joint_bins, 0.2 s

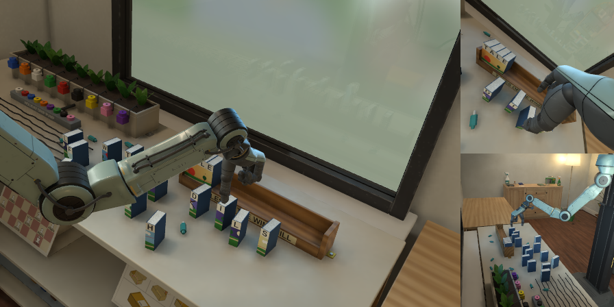R joints 37 33 83 21 -84 -31, 665 -329 919, 1 1 -100, 100 -4 1, 52, tips 20 7 149, 20 105 150, 8 52 90, -14 48 79. Torso joints 642. Base. Camera -196 -729 1591, 77 38 -52, 51 -85 12

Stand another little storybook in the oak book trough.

143 127 129 136 122 114 117 128 128 128 128 128 128 128 128 128 128 128 128 128 128 128 128
